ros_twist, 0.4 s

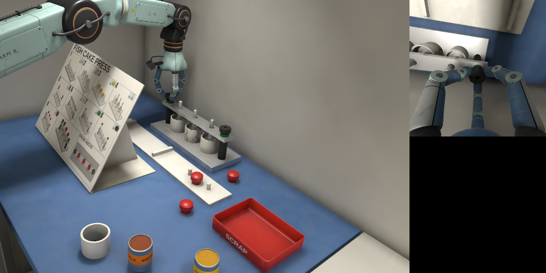R 673 140 123, -1 0 -100, 37 93 0, 26, tips 0 -21 145, 17 11 146, -18 10 146. Base. Camera -19 -799 595, 60 65 -47, 76 -64 9

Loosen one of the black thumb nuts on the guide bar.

twist: {linear: {x: 0.000, y: 0.002, z: 0.003}, angular: {x: 0.02, y: 0.00, z: 2.09}}
gripper: {position: 0.011}
thumb: {thumb_x: 0.000, thumb_y: 0.000, thumb_z: 0.000}
index: {index_x: 0.000, index_y: 0.000, index_z: 0.000}
middle: {middle_x: 0.000, middle_y: 0.000, middle_z: 0.000}
cmd_vel: {linear: {x: 0.000, y: 0.000}, angular: {z: 0.000}}
